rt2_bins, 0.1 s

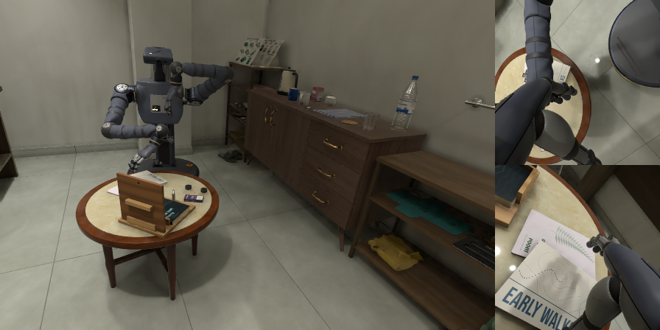R 568 -55 538, 4 -3 -100, 65 -76 4, 96, tips 15 -36 106, 21 129 107, 4 130 108, -12 131 105, -30 124 85. L 378 119 827, -4 53 -85, -7 85 53, 96, tips 15 12 123, 21 -106 124, 4 -106 125, -13 -107 122, -28 -104 102. Base. Camera 1967 101 1199, -88 25 -41, 24 97 9

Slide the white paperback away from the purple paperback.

0 128 128 128 128 128 128 0 128 128 128 128 128 128 128 128 128 128 128 128 128 128 128 128 128 128 128 128 128 0 128 128 128 128 128 128 128 128 128 128 128 128 128 128 128 128 128 125
